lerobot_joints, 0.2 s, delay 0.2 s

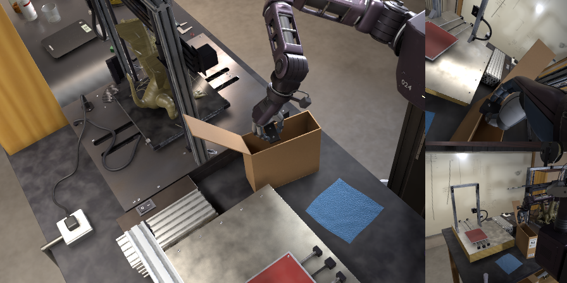R joints 124 42 -119 113 -97 71 -93, 495 -138 196, -15 8 -99, 95 -26 -17, 23, tips 12 21 104, 20 55 105, 5 58 106, -9 36 47, -19 35 42. Torso joints 762. Camera 945 518 1173, -25 -58 -77, -83 54 -14
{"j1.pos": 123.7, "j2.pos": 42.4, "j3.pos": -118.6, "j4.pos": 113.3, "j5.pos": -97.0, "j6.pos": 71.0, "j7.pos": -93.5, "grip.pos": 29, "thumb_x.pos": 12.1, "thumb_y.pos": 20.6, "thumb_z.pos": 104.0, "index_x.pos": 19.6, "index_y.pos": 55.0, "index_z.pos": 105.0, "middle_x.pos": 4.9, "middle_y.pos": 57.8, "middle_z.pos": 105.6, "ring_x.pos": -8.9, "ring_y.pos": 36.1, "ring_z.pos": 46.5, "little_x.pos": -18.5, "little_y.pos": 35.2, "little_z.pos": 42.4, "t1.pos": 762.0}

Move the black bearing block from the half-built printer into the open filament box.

{"j1.pos": 125.0, "j2.pos": 49.1, "j3.pos": -120.9, "j4.pos": 123.0, "j5.pos": -95.2, "j6.pos": 71.0, "j7.pos": -99.0, "grip.pos": 11, "thumb_x.pos": 12.8, "thumb_y.pos": 33.7, "thumb_z.pos": 100.7, "index_x.pos": 19.2, "index_y.pos": 52.5, "index_z.pos": 104.2, "middle_x.pos": 4.7, "middle_y.pos": 47.6, "middle_z.pos": 101.5, "ring_x.pos": -9.1, "ring_y.pos": 36.3, "ring_z.pos": 46.3, "little_x.pos": -18.2, "little_y.pos": 35.2, "little_z.pos": 42.4, "t1.pos": 762.1}
